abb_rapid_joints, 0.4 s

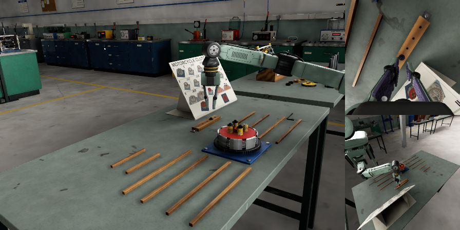R joints -4 100 -79 63 94 -104 -67, 738 371 87, 1 0 -100, 71 71 1, 18. Torso joints 607. Base. Camera -206 1265 468, 77 -55 -31, -59 -80 -4
MoveAbsJ [-3.9,99.9,-79.3,63.3,93.9,-103.7,-66.6], vmax, fine, tool0;
g_MoveTo 18.1;
Set_torso [606.8];
Set_base [0.0,0.0,0.0];

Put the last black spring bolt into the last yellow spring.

MoveAbsJ [-3.0,96.7,-81.6,65.6,93.0,-100.5,-65.3], vmax, fine, tool0;
